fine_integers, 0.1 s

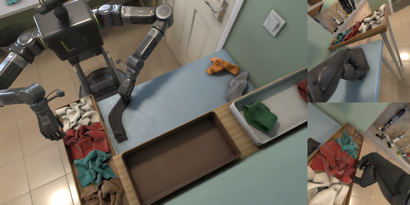R 556 -225 162, 4 0 -100, 99 -13 3, 30, tips 15 24 124, 21 69 125, 4 69 125, -12 70 122, -28 72 110. L 461 117 31, 11 -15 -98, -57 80 -18, 0, tips 15 -36 125, 22 -50 126, 4 -49 125, -13 -46 122, -28 -49 109. Base. Camera 977 85 1043, -37 15 -92, 44 90 -3
55587,-22544,16222,23449,20545,404,2981,1506,2428,12404,2091,6895,12501,423,6924,12529,-1249,7002,12168,-2767,7178,10959,46120,11700,3077,-9284,29308,-2689,0,1479,-3646,12455,2165,-5013,12557,410,-4922,12537,-1255,-4644,12204,-2766,-4861,10879,0,0,0

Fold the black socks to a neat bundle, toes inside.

55557,-22566,16192,23449,20547,405,2976,1522,2424,12402,2094,6890,12503,418,6954,12533,-1246,7008,12165,-2762,7196,10960,46452,11275,4360,-9379,29622,-1402,0,1892,-6719,11012,1884,-3134,11638,488,-4099,12125,-1255,-4638,12205,-2774,-4938,10921,-6,2,2
